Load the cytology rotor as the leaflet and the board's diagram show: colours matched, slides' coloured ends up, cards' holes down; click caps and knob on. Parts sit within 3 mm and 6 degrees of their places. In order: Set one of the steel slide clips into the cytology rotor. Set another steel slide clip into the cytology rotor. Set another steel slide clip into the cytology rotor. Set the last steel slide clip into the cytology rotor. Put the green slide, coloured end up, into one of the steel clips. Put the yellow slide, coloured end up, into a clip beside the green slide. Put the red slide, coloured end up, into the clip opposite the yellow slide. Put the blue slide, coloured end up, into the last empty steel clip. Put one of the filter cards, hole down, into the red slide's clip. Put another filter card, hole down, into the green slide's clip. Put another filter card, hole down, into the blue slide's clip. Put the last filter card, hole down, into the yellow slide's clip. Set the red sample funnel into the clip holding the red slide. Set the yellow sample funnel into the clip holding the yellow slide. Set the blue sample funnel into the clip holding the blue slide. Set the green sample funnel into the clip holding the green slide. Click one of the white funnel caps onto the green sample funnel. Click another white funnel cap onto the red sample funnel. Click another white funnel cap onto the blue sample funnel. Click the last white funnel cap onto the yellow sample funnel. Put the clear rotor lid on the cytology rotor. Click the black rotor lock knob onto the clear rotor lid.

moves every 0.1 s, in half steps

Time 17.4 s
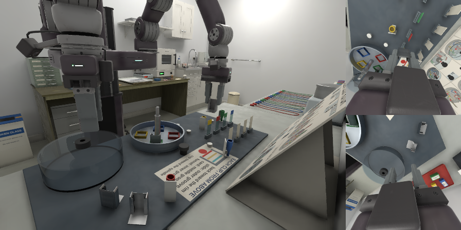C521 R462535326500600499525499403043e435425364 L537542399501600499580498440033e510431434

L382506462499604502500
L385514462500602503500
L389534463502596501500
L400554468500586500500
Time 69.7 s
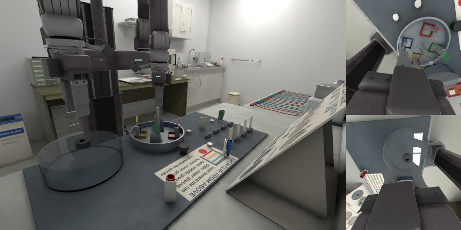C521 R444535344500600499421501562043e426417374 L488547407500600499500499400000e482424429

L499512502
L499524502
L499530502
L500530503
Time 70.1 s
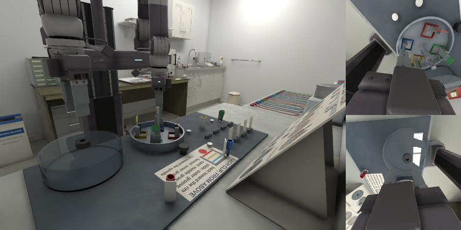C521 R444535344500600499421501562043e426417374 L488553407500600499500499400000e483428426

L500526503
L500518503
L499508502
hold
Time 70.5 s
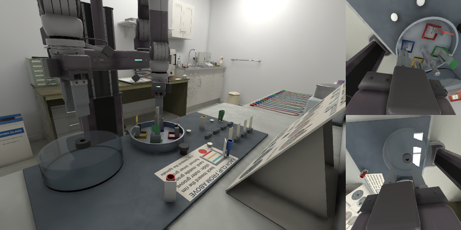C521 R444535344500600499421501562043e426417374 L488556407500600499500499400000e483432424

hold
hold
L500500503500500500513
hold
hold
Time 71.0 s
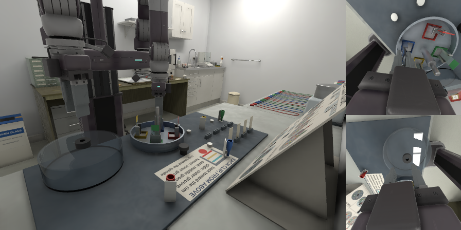C521 R444535344500600499421501562043e426417374 L488556407500600499500499400013e483432424

hold
L500484503
L502462501
L520450492500508500500
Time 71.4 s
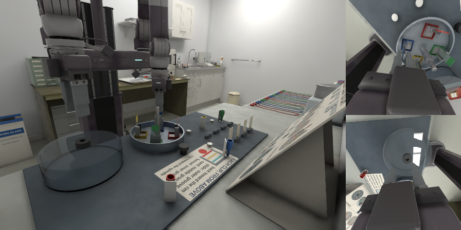C521 R444535344500600499421501562043e426417374 L489551406500600499500499400013e483429426

L554452480500520500500
L583468466500530500500
L602488457500536500500
L611500454500540500523
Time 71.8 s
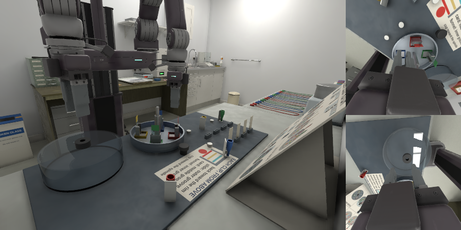C521 R445535344500600499421501562043e426417374 L507546399499600499477499403013e491426429

L611506454500542500500
L610510456500540497500
L610510456500540497500
L611510454498540499500
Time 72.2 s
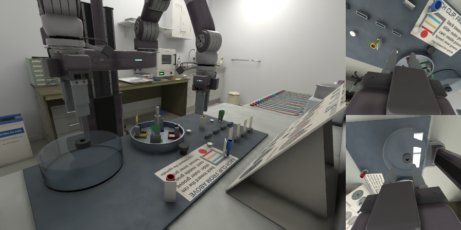C521 R444535344500600499421501562043e426417374 L530548389499600500449499414036e504436427

L610512453498540499500
L598518459498536499500
L580522466500530497500
L554518480500520497500
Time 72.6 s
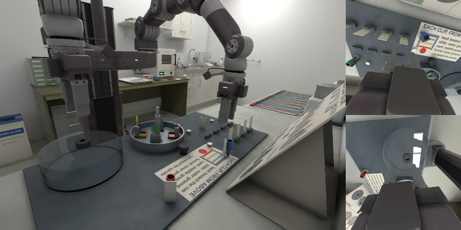C521 R445535344500600499421501562043e426417374 L550551381499600500430499428036e514451425

L523508492
L504502498
hold
hold
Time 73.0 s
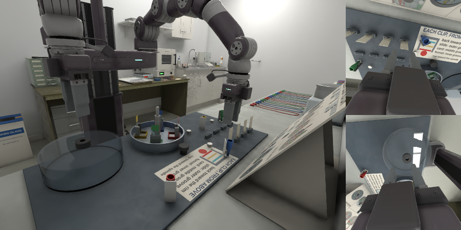C521 R444535344500600499421501562043e426417374 L551552380500600500429499430036e515455424

hold
L498516503493500495500
L494530505491498491500
L494536505493498493500
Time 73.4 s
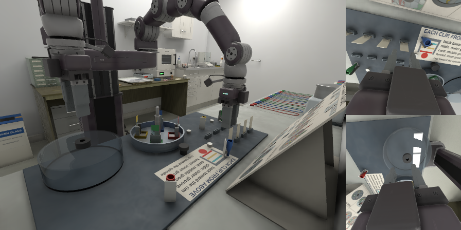C521 R445535344500600499421501562043e426417374 L551557381503600496430499429036e515455424

L496532502
L499520502
L500506500
hold
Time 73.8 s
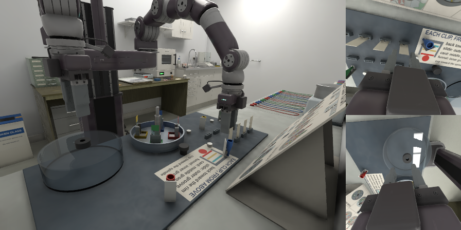C521 R445535344500600499421501562043e426417374 L550560380504600495430499429036e515457424

hold
hold
hold
L499498502500500500487
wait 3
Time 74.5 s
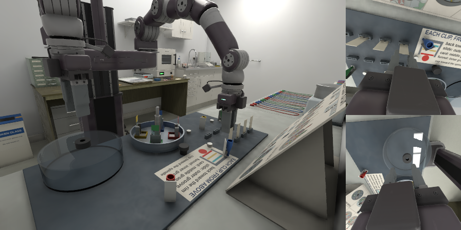C521 R445535344500600499421501562043e426417374 L550560380504600495430499429024e515457424

L498486503
L498464503
L485442504500494500500
L460428508502482501500
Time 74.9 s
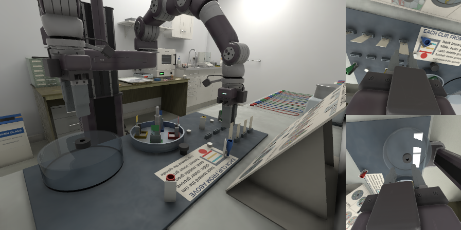C521 R445535344500600499421501562043e426417374 L549554381504600495431499428024e514451425

L435420512500470503500
L419418514500464503500
L414420514502460504500
L410422517502458504500
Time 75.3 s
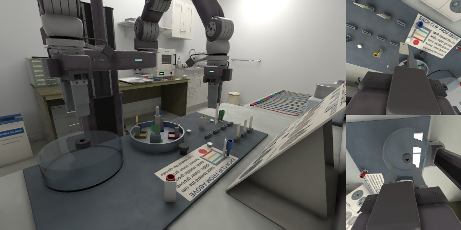C521 R444535344500600499421501562043e426417374 L534537383504600496450498413024e504433427

L410424517502458504500
L410424517502458504500
L407444517502458504500
L401478518502456504500
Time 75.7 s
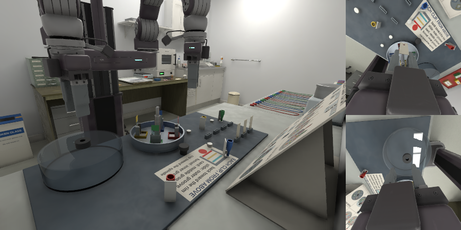C521 R444535344500600499421501562043e426417374 L515523386503600497478498402024e491418433

L414524517502462504500
L443572511502474504500
L470594508502486504500
L487590505500494503500
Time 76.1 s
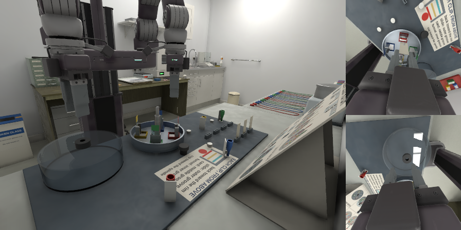C521 R444535344500600499421501562043e426417374 L502535388501600500499500400024e487423428

L495562504
L497528505
hold
L499498504
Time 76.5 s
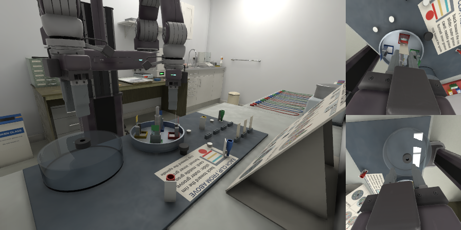C521 R444535344500600499421501562043e426417374 L501543388501600499499499400024e488428425

hold
L502500501
L502500501
L506506502499498502500
